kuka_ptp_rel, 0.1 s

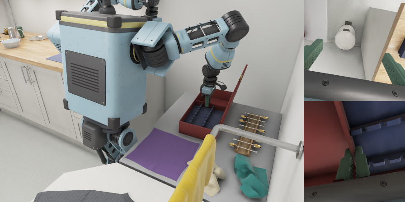R joints -55 135 15 111 89 -33 -40, 362 -370 64, 0 -1 -100, -100 -7 0, 7. L joints 127 15 -96 101 -64 86 -96, 365 3 386, 0 0 -100, 0 100 0, 110. Torso joints 510. Base. Camera -740 -751 750, 71 49 -50, 56 -83 -2

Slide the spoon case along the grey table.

R: PTP_REL {A1 -0.21, A2 0.47, A3 0.31, A4 0.48, A5 -0.73, A6 0.21, A7 1.36}
R: GRIP(4.9)
